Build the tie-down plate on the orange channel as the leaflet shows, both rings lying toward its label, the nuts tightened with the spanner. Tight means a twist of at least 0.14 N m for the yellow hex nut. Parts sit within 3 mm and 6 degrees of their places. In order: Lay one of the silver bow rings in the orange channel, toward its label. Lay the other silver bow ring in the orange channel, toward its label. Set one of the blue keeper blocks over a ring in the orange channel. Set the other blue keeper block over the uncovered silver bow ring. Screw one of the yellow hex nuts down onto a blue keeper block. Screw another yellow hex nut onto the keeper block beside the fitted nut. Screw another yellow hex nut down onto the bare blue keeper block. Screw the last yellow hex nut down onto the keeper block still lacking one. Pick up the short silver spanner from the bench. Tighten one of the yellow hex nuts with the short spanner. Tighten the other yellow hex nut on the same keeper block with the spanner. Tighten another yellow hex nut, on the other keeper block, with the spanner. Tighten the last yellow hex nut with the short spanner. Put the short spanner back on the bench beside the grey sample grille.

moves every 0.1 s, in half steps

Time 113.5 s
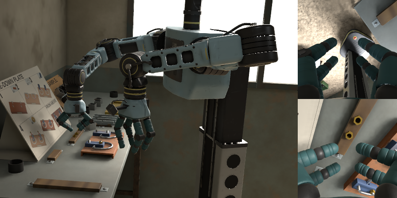C514 R432623612500600500592500539023t519480609i519519609m481519609r481481609e458549682 L492591498501600499431501572033t519525631i519475631m481475631r481525631e562518475

hold
hold
hold
R502516503
R505532506
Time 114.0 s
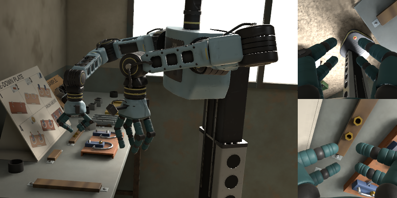C514 R432624613500600500592500539023t519480609i519519609m481519609r481481609e458550682 L492591498501600499431501572033t519525631i519475631m481475631r481525631e562518475

R505542506
R504538505
R502526503
hold
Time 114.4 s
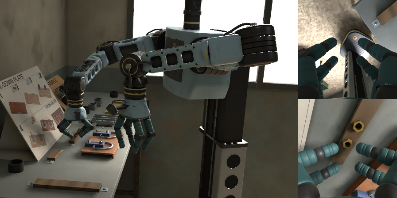C514 R432630613500600500592500539023t519480609i519519609m481519609r481481609e458552682 L492591498501600499431501572033t519525631i519475631m481475631r481525631e562518475

hold
hold
hold
Rt500505500i500495500m500495500r500505500
hold
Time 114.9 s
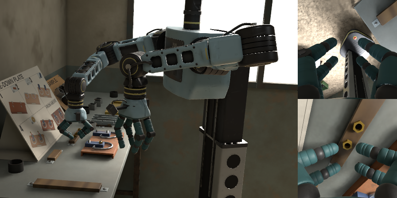C514 R432631613500600500592500539023t519480609i519519609m481519609r481481609e458552682 L492591498501600499431501572033t519525631i519475631m481475631r481525631e562518475

Rt500505500i500495500m500495500r500505500
Rt500505500i500495500m500495500r500505500
Rt500505500i500495500m500495500r500505500
Rt500505500i500495500m500495500r500505500
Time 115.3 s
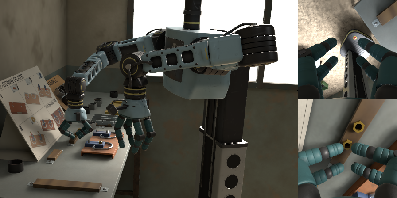C514 R432631613500600500592500539008t519488609i519512609m481513609r481488609e458552682 L492591498501600499431501572033t519525631i519475631m481475631r481525631e562518475

Rt500505500i500495500m500495500r500505500
Rt500505500i500495500m500495500r500505500
Rt500501500i500501500m500495500r500505500
Ri500498498m500499499r500501499
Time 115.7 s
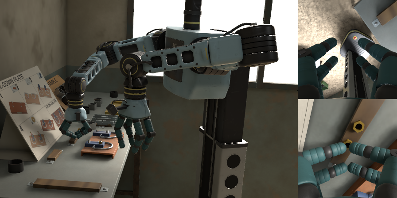C514 R432631613500600500592500539003t519491610i519510610m481507609r481493609e458552682 L492591498501600499431501572033t519525631i519475631m481475631r481525631e562518475

Rt500503497i500495496m500498497r500502497
Ri500494496m500497496r500503496
hold
Rt500504497
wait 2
R501492502
R501482502
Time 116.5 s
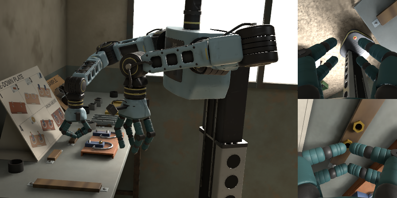C514 R432631613500600500592500539003t519491609i519510609m481506607r481494607e458552682 L492591498501600499431501572033t519525631i519475631m481475631r481525631e562518475

R501460502
R503442500500498500500
R508426494500496500500
R517422480500492500500
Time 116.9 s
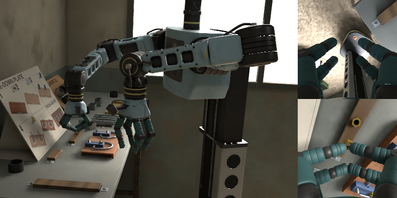C514 R432624613500600500592500539003t519491609i519510610m481506607r481494607e458549683 L492591498501600499431501572033t519525631i519475631m481475631r481525631e562518475

R539436449500480500500e482478469
R563460417502468499500e473490440
R580480392502458499500e469500414
R585494386500456500500e472508401
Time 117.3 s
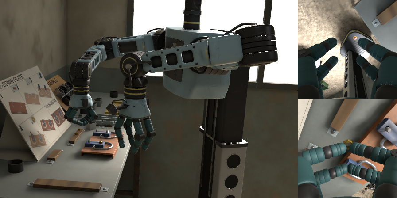C514 R441615602500600500585500553003t519491609i519510610m481506607r481494607e455547676 L492591498501600499431501572033t519525631i519475631m481475631r481525631e562518475

R577506399500460500500
R562518419500468500500
R541528450497480500500
R521534477497490500500
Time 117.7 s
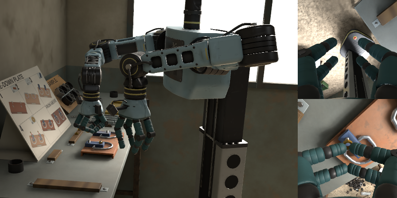C514 R451617586500600501573500569003t519491609i519510610m481506607r481494607e452549662 L492591498501600499431501572033t519525631i519475631m481475631r481525631e562518475

R508526494
hold
R501504502
hold
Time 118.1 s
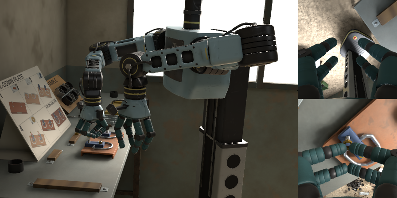C514 R452620585500600500572500570003t519491609i519510610m481506607r481494607e452551661 L492591498501600499431501572033t519525631i519475631m481475631r481525631e562518475

hold
hold
R501508504
R500516503
R500518503
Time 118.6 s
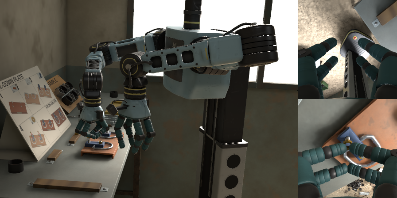C514 R452621586500600500572500570003t519491609i519510610m481506607r481494607e452552661 L492591498501600499431501572033t519525631i519475631m481475631r481525631e562518475

R501516502t500503499i500493496
R502512503
R502510503
hold
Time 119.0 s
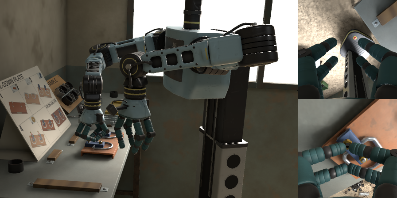C514 R452624586500600500572500570003t519491610i519510610m481506607r481494607e453553661 L492591498501600499431501572033t519525631i519475631m481475631r481525631e562518475

R501504502
hold
hold
R493500498500550500500t500504497i500493495m500497498r500503498
R486500495500598500500t500505496i500492494m500496497r500504497
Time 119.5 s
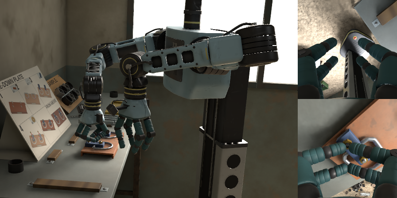C514 R452624586500600500573500569003t519491610i519510610m481506607r481494607e453553660 L492591498501600499431501572033t519525631i519475631m481475631r481525631e562518475

R479500495499638498500e504516495
R476500498499650498500e503514498
R476500505500654500500m500496498r500504498
R477500509500654500500
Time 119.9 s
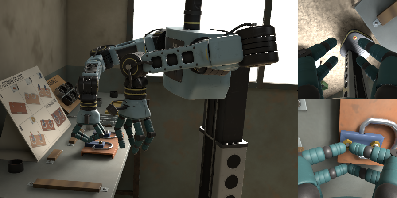C514 R448624584500600500599500490003t519491610i519510610m481506607r481494607e453556660 L492591498501600499431501572033t519525631i519475631m481475631r481525631e562518475

R479500515500654500500
R483500520500654500500
R486500525500654500500
R490500527500654500500e510516520
